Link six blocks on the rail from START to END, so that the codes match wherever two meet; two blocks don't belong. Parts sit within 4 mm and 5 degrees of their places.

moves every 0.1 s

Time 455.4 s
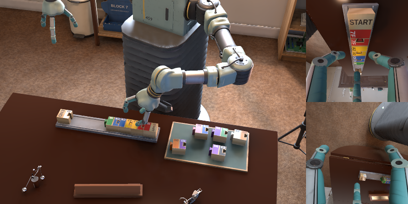C544 R398744618500600500585500448142t500418647i571541647m429541647e378711681 L487786529453588509525523406066t500541646i535479647m465480647e584734539

L589499491500502497500
L589499491500501497500
L589498491500501497500e562488532
L589499491499502497500
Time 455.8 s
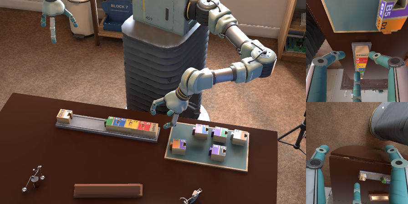C544 R398744618500600500585500448142t500418647i571541647m429541647e378711680 L515786526456589510524523406066t500541646i535479647m465480647e606732548

L589499491499502497500
L588500491500502497500
L588502491500501497500
L586505491500501497500
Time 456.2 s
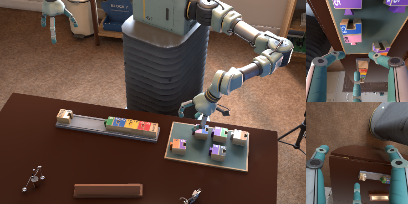C544 R398744618500600500585500448142t500418647i571541647m429541647e378711680 L542786523458590510523521405066t500541646i535479647m465480647e622729560

L579509492
L569511494
L552511496500501499500
L536508497
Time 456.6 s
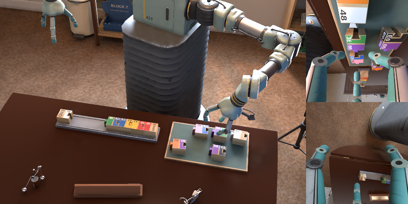C544 R398744618500600500585500448142t500418647i571541647m429541647e378711680 L565789520460591510523521405066t500541646i535479647m465480647e632728569

L520504499
hold
hold
hold
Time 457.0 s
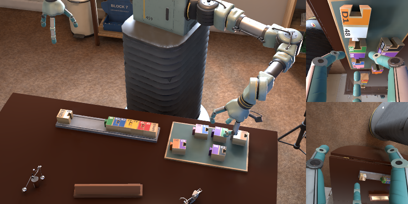C544 R398744618500600500585500448142t500418647i571541647m429541647e378711680 L570791520460591511522521405066t500541646i535479647m465480647e633728571

hold
hold
hold
L499499501
L498498501
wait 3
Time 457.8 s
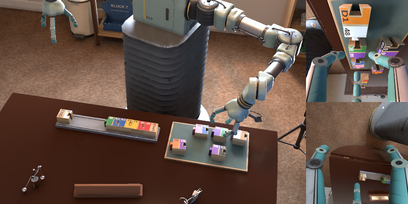C544 R398744618500600500585500448142t500418647i571541647m429541647e378711680 L570791520461591511522521405066t500541646i535479647m465480647e633728571

hold
hold
L500499501
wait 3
L499502501
L499505502
L497513502
L497518503t500496500i497502500m504502500
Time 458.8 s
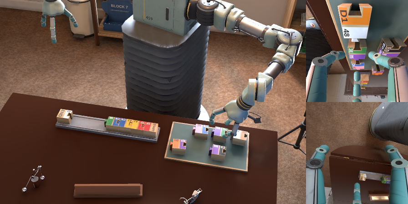C544 R398744618500600500585500448142t500418647i571541647m429541647e378711680 L569793520461591511522521405065t500541646i535479647m465480647e633728571

L496521503t500490500i491505500
L497519503t500495500i496503500m504502500
L497515502499500500500i496503500m504502500
L498511502t500502500i500501500m504502500
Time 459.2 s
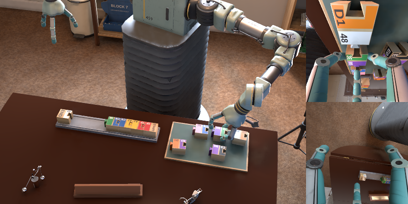C544 R398744618500600500585500448142t500418647i571541647m429541647e378711680 L568799520461591511522521405054t500536647i530482647m470483647e632729570

L498507501t500501500m504502500
L499503501t500494498i494504498m505503498
Lt500488497i488508496m510506496
Lt500485496i483510494m514508494
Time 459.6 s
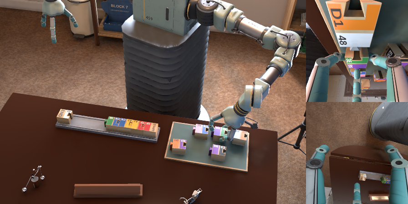C544 R398744618500600500585500448142t500418647i571541647m429541647e378711680 L568801520460591510522520405048t500534646i528482646m475485645e632730569

Li484511494
Lt500486496i484512494m511507496
hold
Li485513494
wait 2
L500494501
L500488501
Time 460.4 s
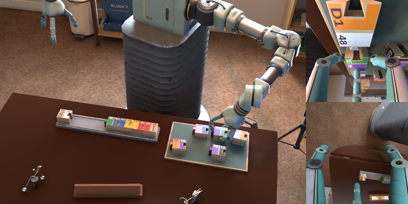C544 R398744618500600500585500448142t500418647i571541647m429541647e378711680 L568801520460591510522520405047t500533646i528482646m475486645e632730570

L500474501
L496462502
L481454503i486514494m511506496
L462454506
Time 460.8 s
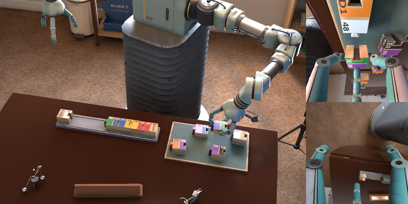C544 R398744618500600500585500448142t500418647i571541647m429541647e378711680 L566790520460591510522520405047t500533646i528482646m475486645e632728570

L442465508
L428477509e469499466
L420488511500500501500e463500462
L417494511500499502500
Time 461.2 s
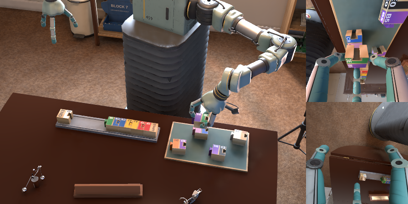C544 R398744618500600500585500448142t500418647i571541647m429541647e378710680 L544783523460591510522520405047t500533646i528482646m476486645e625728562

L417497512i485515493
L417498512500498502500
L417498512500498502500
L416499512500498503500
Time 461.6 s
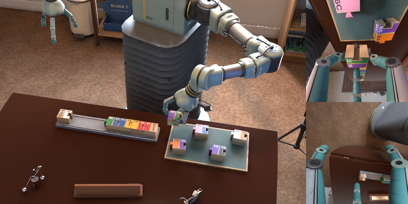C544 R398744618500600500585500448142t500418647i571541647m429541647e378711680 L518783526459591510524521405047t500534646i528483646m476486645e610730550

L416499512
L416498512500499503500
L417498512500499503500e430504475
L417498512500498503500
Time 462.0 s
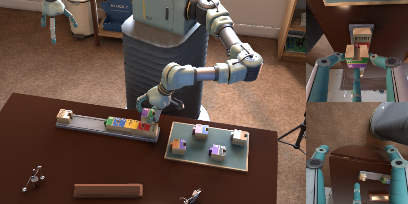C544 R398744618500600500585500448142t500418647i571541647m429541647e378710680 L492783529456589510524522405047t500534646i528483646m476486645e589732541

L417499511
L417499511500498502500
L419502511500499502500
L422505511500499502500
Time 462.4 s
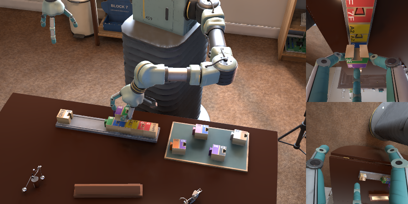C544 R398744618500600500585500448142t500418647i571541647m429541647e378710681 L466783532455589509525523406047t500534646i528483646m476486645e566733536

L431509510500499502500i486515494m509506497
L442511509
L458510506
L472507505
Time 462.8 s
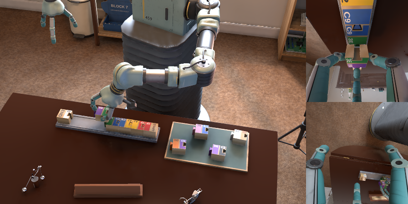C544 R397744618500600500585500448142t500418647i571541647m429541647e378710681 L448787535454588509526523406047t500534646i529483646m476486646e547735537

L486504503
hold
hold
hold
L501498500
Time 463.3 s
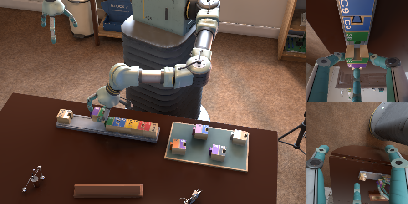C544 R397744618500600500585500448142t500418647i571541647m429541647e378710681 L445788535453588509526523406047t500534646i529483646m476486646e543736538

hold
Li486515493m508505497
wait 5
L503499500
hold
hold
Lm507505497
